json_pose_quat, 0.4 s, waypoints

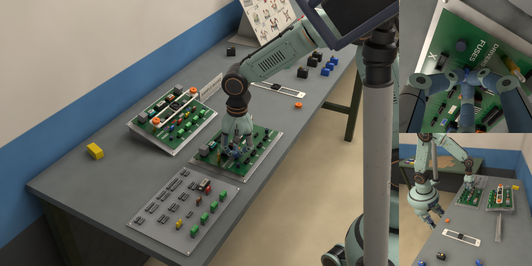R 366 186 33, 1 1 -100, 97 26 1, 0, tips 0 -9 144, 5 6 143, -5 6 143. Base. Camera -335 869 820, 64 -50 -59, -64 -76 -6
{"arm": {"position": [0.366, 0.186, 0.033], "rotation": [0.002, 0.610, 0.792, 0.007], "gripper": 0.000, "thumb": [0.000, -0.009, 0.144], "index": [0.005, 0.006, 0.143], "middle": [-0.005, 0.006, 0.143]}, "base": [0.000, 0.000, 0.000]}

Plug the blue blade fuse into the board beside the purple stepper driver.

{"arm": {"position": [0.367, 0.186, 0.035], "gripper": 0.025, "thumb": [0.000, 0.009, 0.134], "index": [-0.015, -0.007, 0.127], "middle": [0.014, -0.007, 0.128]}}
